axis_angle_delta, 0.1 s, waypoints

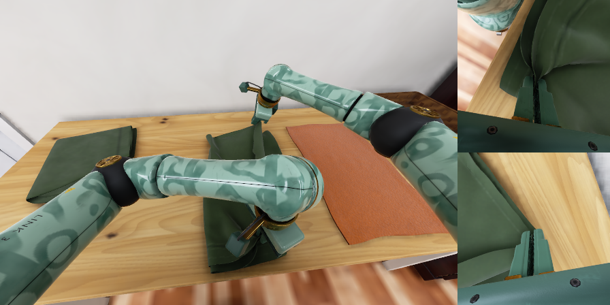R 737 -163 861, 40 14 -91, 90 -26 36, 4. L 326 -98 839, 0 -1 -100, 94 35 0, 4. Base. Head -6 46. Camera 210 -8 1236, 69 -7 -72, -10 -100 0

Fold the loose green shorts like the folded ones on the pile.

right position: 0.0 -5.0 -3.0; rotation: 0.77 -0.56 -0.30 0.8; gripper: 0.0
left position: 0.1 -3.2 -1.2; rotation: -0.05 0.00 -1.00 9.5; gripper: 0.0
base: 0.0 0.0 0.0
head: 0.2 -0.7
